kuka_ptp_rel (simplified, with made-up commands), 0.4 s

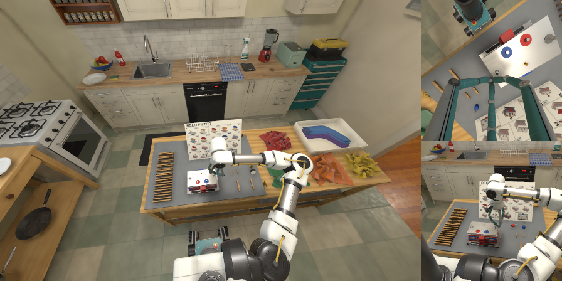R joints 101 42 -87 127 100 -94 59, 466 -96 156, 1 0 -100, 89 45 0, 9, tips 0 -12 199, 8 5 200, -9 5 200. Torso joints 345. Base. Camera 87 -16 1003, 60 -7 -80, -11 -99 0

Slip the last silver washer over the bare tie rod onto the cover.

PTP_REL {A1 0.09, A2 -0.69, A3 0.30, A4 -0.04, A5 0.28, A6 -0.18, A7 0.26}
GRIP(0.0)
